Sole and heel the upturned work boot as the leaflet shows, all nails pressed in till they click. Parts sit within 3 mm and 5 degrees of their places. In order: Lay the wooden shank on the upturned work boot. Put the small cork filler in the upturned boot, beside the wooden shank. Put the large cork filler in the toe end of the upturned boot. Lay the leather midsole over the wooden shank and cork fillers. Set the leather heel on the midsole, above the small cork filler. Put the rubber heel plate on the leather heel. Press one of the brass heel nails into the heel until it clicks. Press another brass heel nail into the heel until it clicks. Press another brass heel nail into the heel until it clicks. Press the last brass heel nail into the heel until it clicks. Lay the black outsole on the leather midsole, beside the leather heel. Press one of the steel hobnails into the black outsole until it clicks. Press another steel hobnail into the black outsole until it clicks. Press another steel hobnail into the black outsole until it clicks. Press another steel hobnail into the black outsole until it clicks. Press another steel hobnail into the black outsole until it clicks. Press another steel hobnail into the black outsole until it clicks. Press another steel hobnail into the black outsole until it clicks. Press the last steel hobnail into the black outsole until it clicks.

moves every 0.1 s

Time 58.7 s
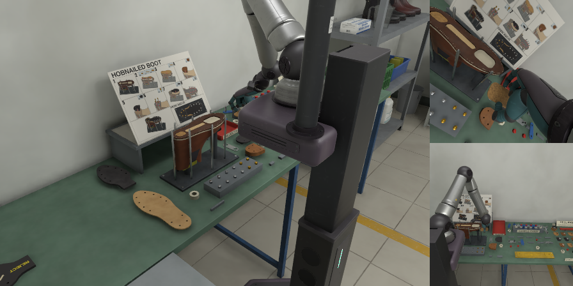C530 R521657585500600500419500558025t517519607i516574608m506545563r490543556l478542551e523525552

R431485491500507500500
R432493492500507500500
R436498492500507500500
R453505494500506500500
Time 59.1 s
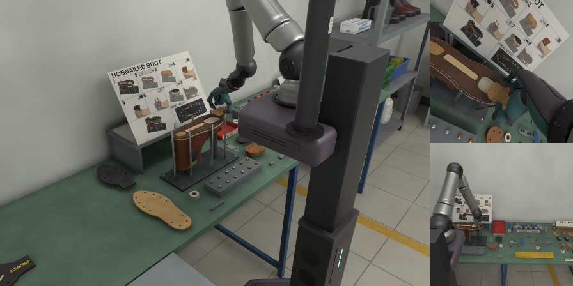C530 R499654582500600500424500565025t517519607i516574608m506545563r490543556l478542551e513520541

R471510495
R487510498500502500500
hold
R500501500
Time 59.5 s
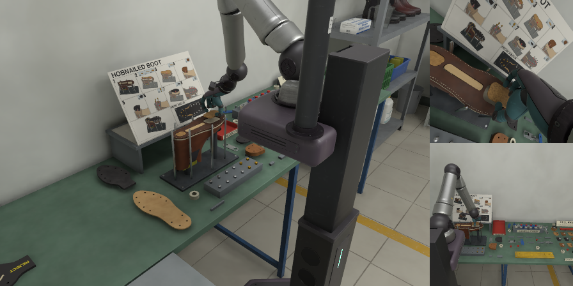C530 R493657581500600500426500567025t517519607i516574608m506545563r490543556l478542551e508522539

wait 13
R501500500
hold
hold
R501506499500501500500
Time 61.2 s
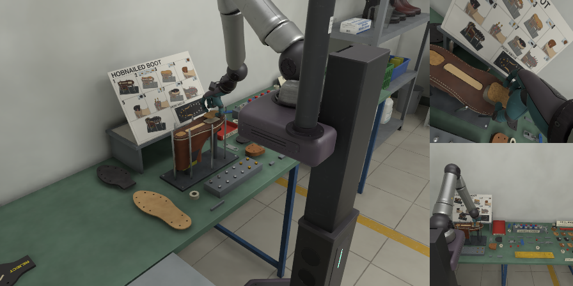C530 R494657581500600500426500567025t517519607i516574608m506545563r490543556l478542551e508522539

R500511499
R500513499
R500511499
R501508499
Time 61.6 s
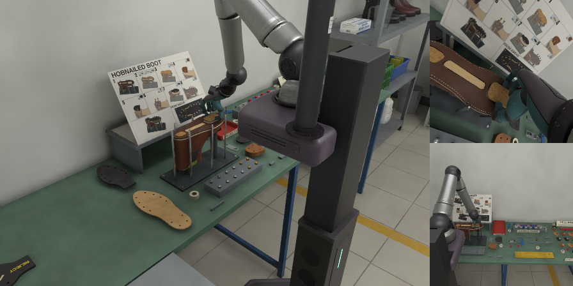C530 R493661581500600500426501567025t517519607i516574608m506545563r490543556l478542551e506526540

R501506499
R501505500
R501504500
hold
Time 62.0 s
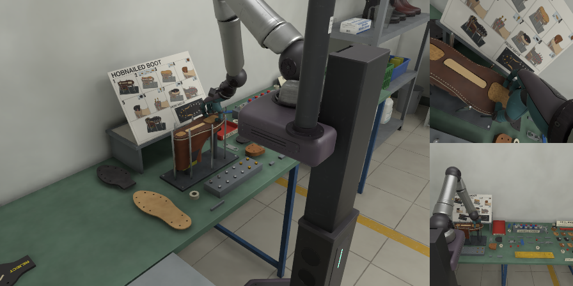C530 R493663581500600500426500567025t517519607i517574607m506545563r490543556l478542551e505528541

hold
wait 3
R501500499t499503499i500497500
R501499499t499500500i500499500
Rt499498501i500502500
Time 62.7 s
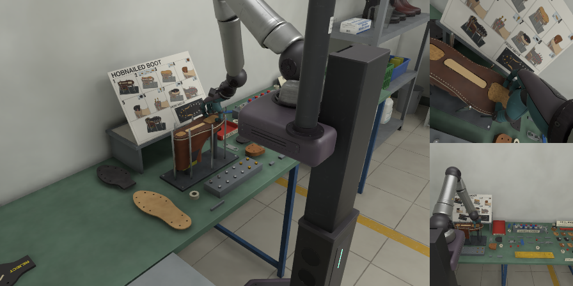C530 R493663581500600500426500567026t516519607i516574608m506545563r490543556l478542551e505528541

R501498500t500495502i500505500
R502490500
R503481501
R508472506t500499500i499501501m500499503r500499502l500499501e517476493
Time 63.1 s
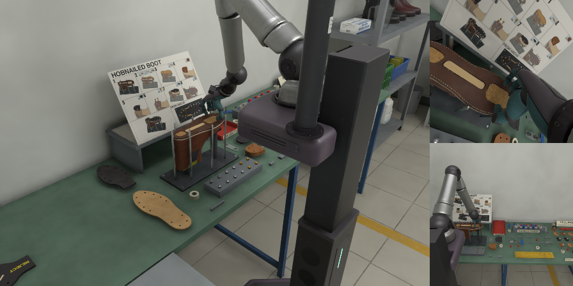C530 R494659581500600500426500567033t516514609i516579608m506545563r490543556l478542551e506525540

R513468512m500499507r500496504l500499504e523474495
R515473514m500498507r500499505l500499503
R513480512500499500500m500500506r500499503l501499505
R508489507m500500505r500500502
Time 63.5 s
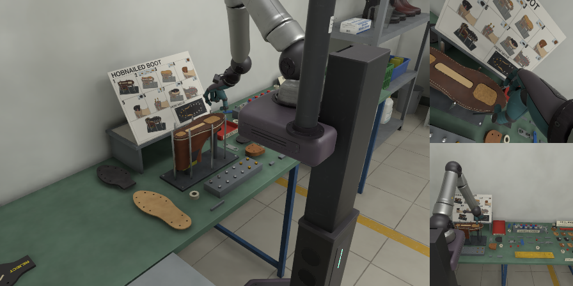C530 R498651585500600500426500567032t516514609i516579609m506543571r490541561l478540556e513518539

Rr500500502l501499504
Rr500500502l500500502
Rr500500502
Rr500500502l500500501
Rr500500502
Ri500501502m500500501
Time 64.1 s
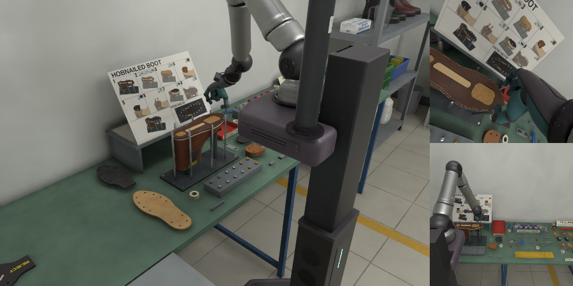C530 R498650586500600500426500567032t516514609i516579609m506543574r490541565l478539560e515517539

Rt501496507i501507510m499501512
Rt501487514i502517515m498509532
Rt500479513i506521512m499538546r500500501
Rt498479506i506514505m501559535
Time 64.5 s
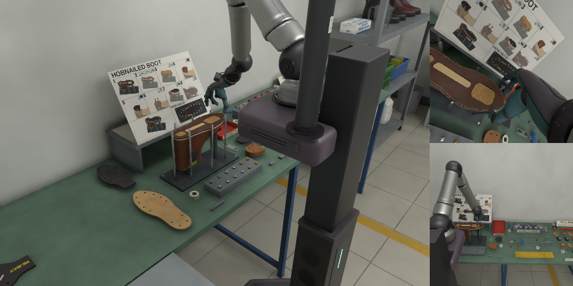C530 R498650586500600500426500567072t517497623i520601625m504567618r490541566l478539560e515517539

Rt500487501i505504501m502545516
Rt499495500i503503500m502527502
Rt499499500
hold
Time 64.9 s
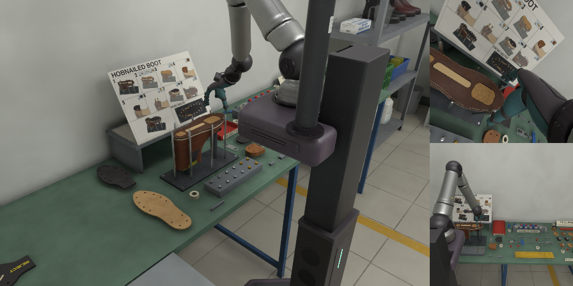C530 R498650586500600500426500567096t515488623i524605624m507606626r490541566l479539560e515517539

Rt500501500i500499500m500500499
R498499492500497501500t500504501i500494501m500496500
R492498479500492501500t500505501m500495500
R485497464499486501500t500505501i500497501m500499500
R479496451498481500500t500509502i500496501m500497500r500500499l500500499
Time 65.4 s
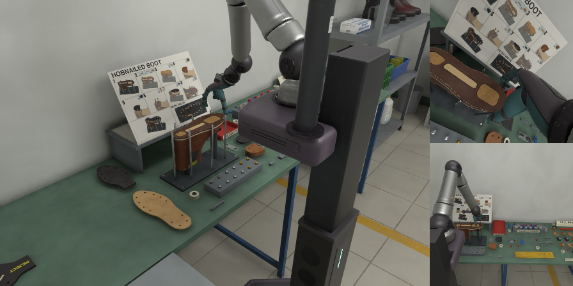C530 R496650581500600500421500561092t515493624i524600625m506602625r490541566l479539560e514516537

R476495444498477500500t500501500i500499500m500498500r500499500l501500500
R474495441498475501500i500501500
R474495440498475501500r500500501
R474496440498475501500
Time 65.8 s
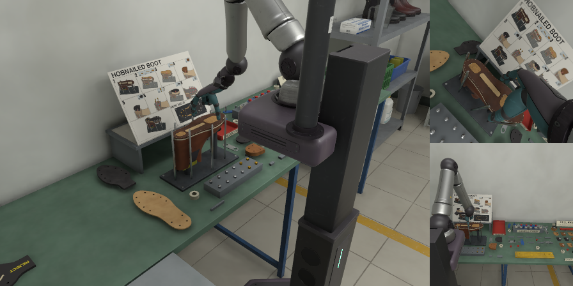C530 R488648562500600498407501538090t515495624i524600626m506600625r490540566l479539560e513512532

R475496440498476501500e491494480
R475497441498476501500
R479497449498480501500
R484498461498484501500
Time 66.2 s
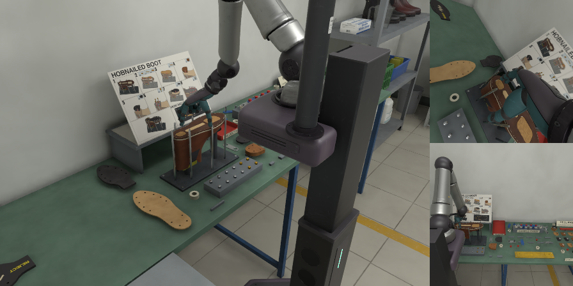C530 R479647542500600496401501512090t515495624i524600626m506600625r490540566l479539560e510510525

R487501467499486500500
R487505467499486500500
R484514462498483500500
R483526459498480501500
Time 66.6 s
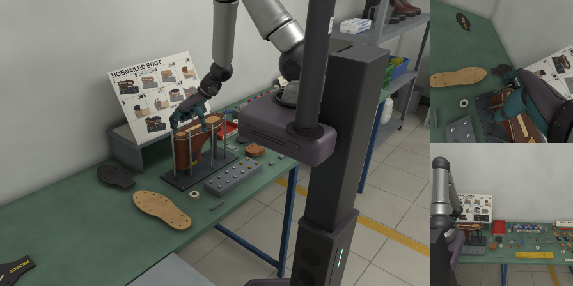C530 R474649531501600495400501495090t515495624i524600626m506600625r490540566l479539560e507511523

R482537458498477501500
R482544458498476501500
R482546458498476501500
R483547459498476501500e462548498
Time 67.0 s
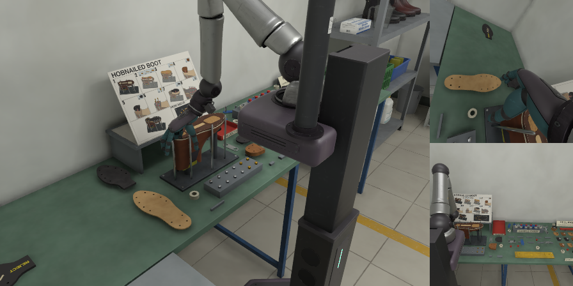C530 R468662517502600493405500468090t515495624i524600626m506600625r490540566l479539560e495524525

R483547459498476501500
R483547459498475501500
R484547459498475501500
R484546460498476501500
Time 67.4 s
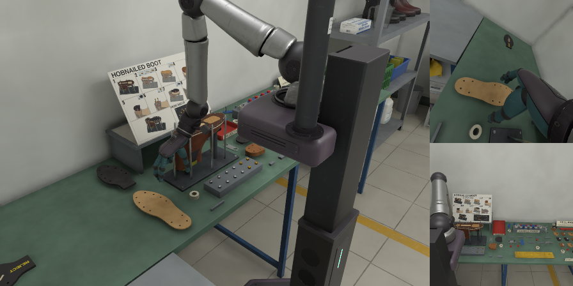C530 R462678503504600491418498443090t515495624i524600626m506600625r490540566l479539560e484540522

R486541465498479501500
R489532472499483501500
R493521482499489501500
R497510491
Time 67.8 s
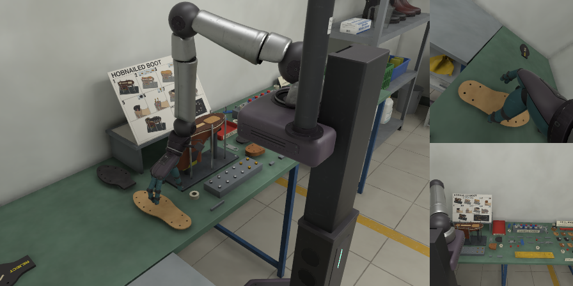C530 R458690492505599491432497427090t515495624i524600626m506600625r490540566l479539560e478553518

hold
hold
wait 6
R502499501
hold
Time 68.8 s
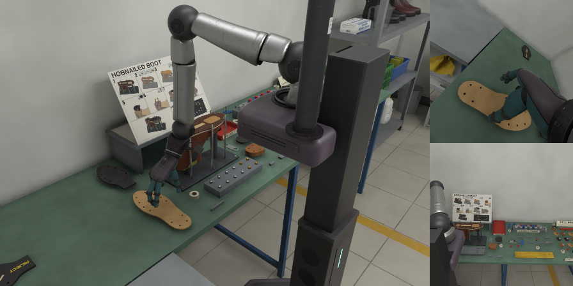C530 R458691492505599490433496426090t515495624i524600626m506600625r490540566l479539560e477554518

hold
hold
R501501500
R502511500
R503522500
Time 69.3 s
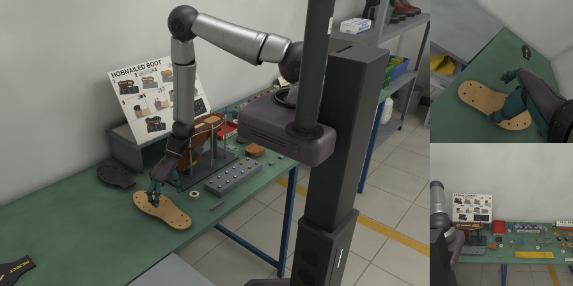C530 R458692492505599490433496426090t515495624i524600626m506600625r490540566l479539560e477555518

R503534500
R503539500
R503536500
R502528500
